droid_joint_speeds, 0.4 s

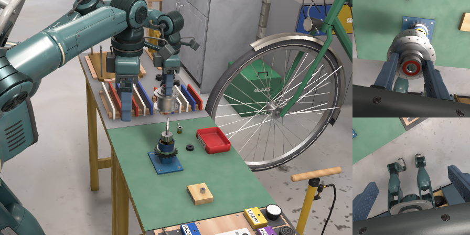R joints 150 22 -120 84 -36 97 -130, 402 -109 416, 0 0 -100, 0 -100 0, 110. L joints 123 40 -112 81 -65 93 46, 513 244 271, 1 -1 -100, 16 -99 1, 39. Torso joints 404. Base. Camera 430 -971 904, 8 85 -52, 100 -6 7

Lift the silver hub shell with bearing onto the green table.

[0.00, 0.00, 0.00, 0.00, 0.00, 0.00, 0.00, 0.00, -0.04, 0.51, -0.09, 0.29, -0.23, -0.06, -0.21, 0.74, 0.000, 0.000, 0.000, 0.000]
